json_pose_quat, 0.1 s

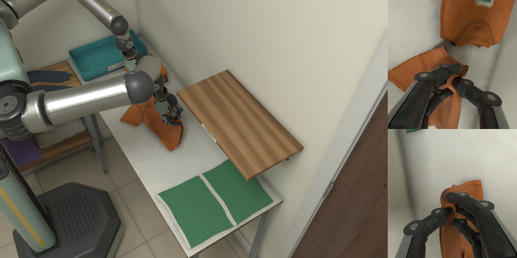R 602 -156 911, 25 -15 -96, -97 -7 -25, 2, tips 0 -9 145, 23 -1 144, 0 11 147, -23 -3 145. L 588 149 910, 24 1 -97, 97 7 24, 3, tips 0 8 144, 23 6 144, 0 -12 147, -23 -3 146. Base. Camera 175 -1086 2130, 30 54 -78, 88 -48 1
{"right": {"position": [0.602, -0.156, 0.911], "rotation": [0.034, -0.716, 0.682, -0.145], "gripper": 0.002, "thumb": [0.000, -0.009, 0.145], "index": [0.023, -0.001, 0.144], "middle": [0.000, 0.011, 0.147], "ring": [-0.023, -0.003, 0.145]}, "left": {"position": [0.588, 0.149, 0.910], "rotation": [0.085, 0.675, 0.727, 0.089], "gripper": 0.003, "thumb": [0.000, 0.008, 0.144], "index": [0.023, 0.006, 0.144], "middle": [0.000, -0.012, 0.147], "ring": [-0.023, -0.003, 0.146]}, "base": [0.000, 0.000, 0.000]}

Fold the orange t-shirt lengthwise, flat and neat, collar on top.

{"right": {"position": [0.598, -0.156, 0.907], "rotation": [0.038, -0.716, 0.682, -0.143], "gripper": 0.000, "thumb": [0.000, 0.003, 0.139], "index": [0.023, -0.002, 0.144], "middle": [0.000, 0.001, 0.144], "ring": [-0.023, -0.007, 0.144]}, "left": {"position": [0.583, 0.149, 0.907], "gripper": 0.000, "thumb": [0.000, -0.001, 0.139], "index": [0.023, 0.007, 0.143], "middle": [0.000, -0.003, 0.144], "ring": [-0.023, 0.002, 0.143]}}
